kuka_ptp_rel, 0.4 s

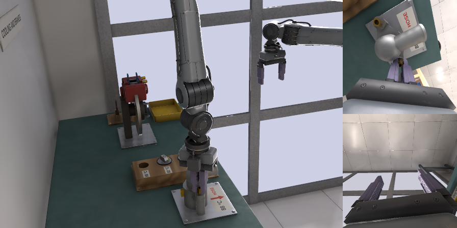R joints 7 -6 -38 88 2 -98 37, 392 30 180, 0 0 -100, 0 100 0, 94. L joints -32 86 -78 88 19 -1 -137, -75 604 98, 0 0 -100, -71 -70 0, 12. Torso joints 639. Base. Camera -894 980 715, 86 -32 -40, -38 -92 -7

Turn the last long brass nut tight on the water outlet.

L: PTP_REL {A1 0.03, A2 0.03, A3 -0.49, A4 -0.23, A5 0.64, A6 0.50, A7 -9.56}
L: GRIP(27.3)
